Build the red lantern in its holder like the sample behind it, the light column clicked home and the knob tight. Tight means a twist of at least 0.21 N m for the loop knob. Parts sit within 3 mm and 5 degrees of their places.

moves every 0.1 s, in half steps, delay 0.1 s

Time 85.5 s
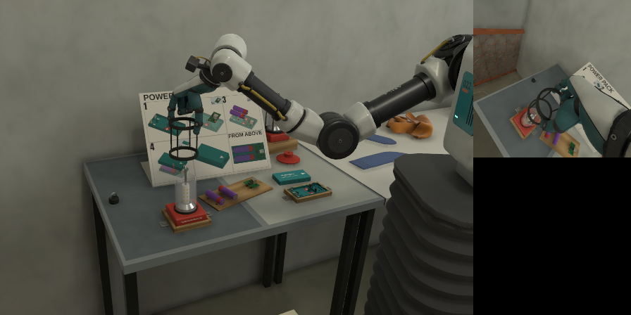C524 R470594511492599489421500562046t514507624i515591626m507545563r490543555l478542551e561589491

R505532493
R503542496
R503546496
R502546496
R502534498
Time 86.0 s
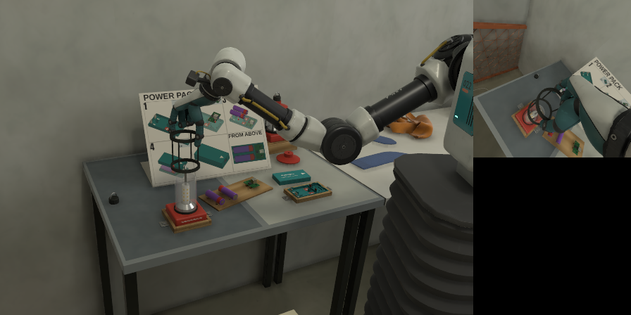C524 R471603510494599488421502561046t514507624i515591626m507545563r490543555l478542551e563592492

R502518498
hold
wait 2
R504498498502498500500
R506502497502496502500t502510500
R506514497
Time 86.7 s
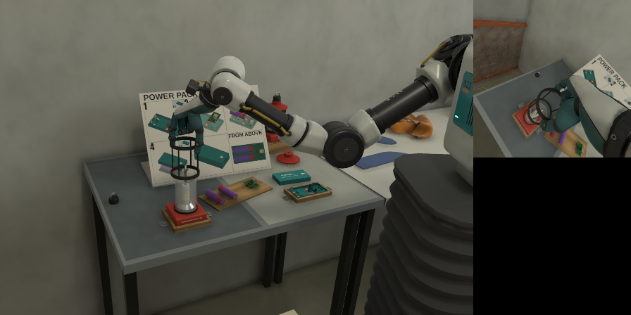C524 R471607510494599488421502561046t514507624i515591626m507545563r490543555l478542551e564595492

R504528498
R502552498
R502572500
R502584500
R502580498
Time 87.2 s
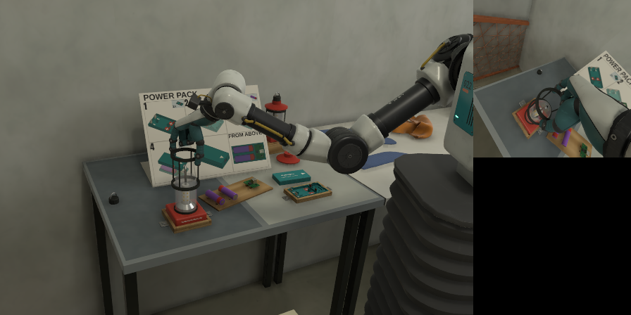C524 R471617510494599489420501559046t516507624i515591626m507545563r490543555l478542551e568599492

R502560498
R504534498
R502510498
Rt499510500
hold
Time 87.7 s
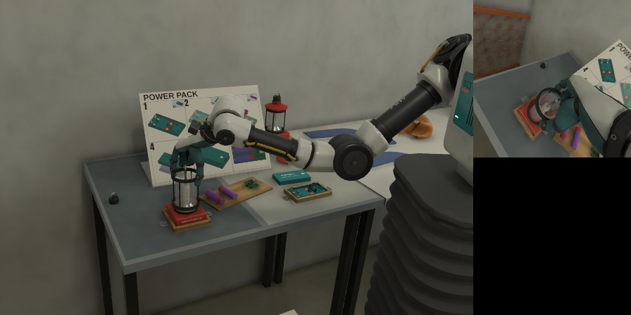C524 R471630510493599489420501560046t516507624i515591626m507545563r490543555l478542551e571603492

hold
R502498498
R502502500500498500500
R502508500
R504510500
